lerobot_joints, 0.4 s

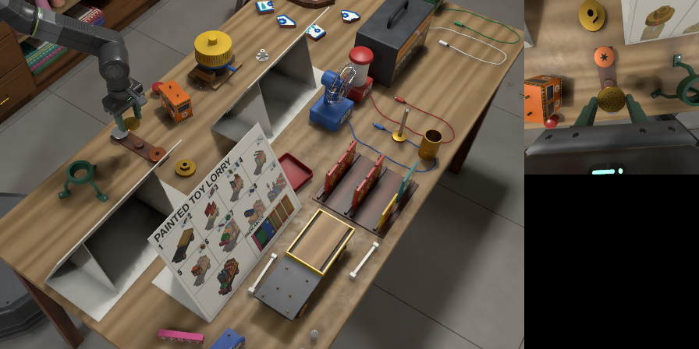R joints -14 51 71 0 58 -131, 640 81 127, 0 0 -100, -58 -82 0, 52. Torso joints 494. Base. Camera 1064 -1014 1379, -2 59 -80, 100 5 0
{"j1.pos": -14.2, "j2.pos": 50.7, "j3.pos": 71.4, "j4.pos": 0.1, "j5.pos": 57.5, "j6.pos": -130.6, "grip.pos": 47, "t1.pos": 494.5, "forward.pos": 0.0, "left.pos": 0.0, "turn_left.pos": 0.0}

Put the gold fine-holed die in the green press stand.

{"j1.pos": -7.3, "j2.pos": 40.8, "j3.pos": 84.2, "j4.pos": 0.1, "j5.pos": 55.1, "j6.pos": -135.4, "grip.pos": 42, "t1.pos": 494.4, "forward.pos": 0.0, "left.pos": 0.0, "turn_left.pos": 0.0}
